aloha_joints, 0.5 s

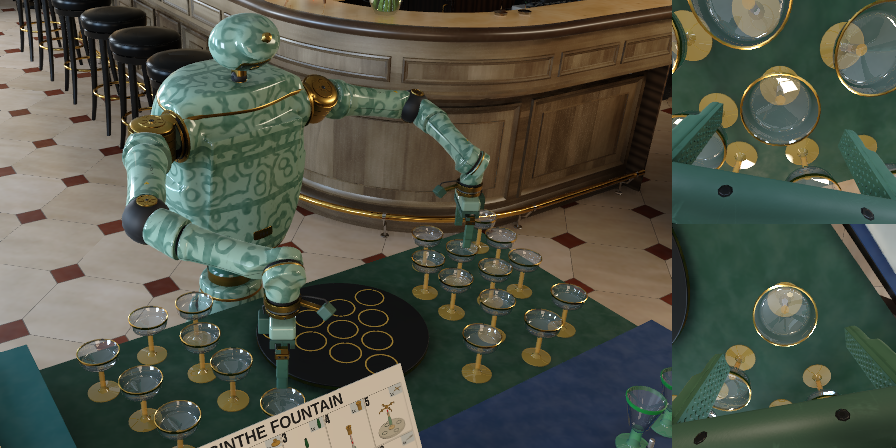R joints 90 38 -91 68 118 -101 11, 587 -292 211, -1 0 -100, 77 -63 0, 110. L joints 57 75 -63 96 108 -96 -82, 424 473 160, -2 1 -100, -76 65 3, 110. Torso joints 329. Base. Camera 1487 -1024 1136, -64 61 -47, 68 73 3
[0.991, 1.313, -1.101, 1.673, 1.883, -1.675, -1.437, 1.00, 1.573, 0.665, -1.582, 1.191, 2.058, -1.759, 0.187, 1.00, 0.329, 0.000, 0.000, 0.000]

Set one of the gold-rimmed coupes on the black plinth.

[0.951, 1.289, -1.110, 1.643, 1.832, -1.610, -1.469, 1.00, 1.573, 0.664, -1.582, 1.190, 2.057, -1.759, 0.187, 1.00, 0.329, 0.000, 0.000, 0.000]
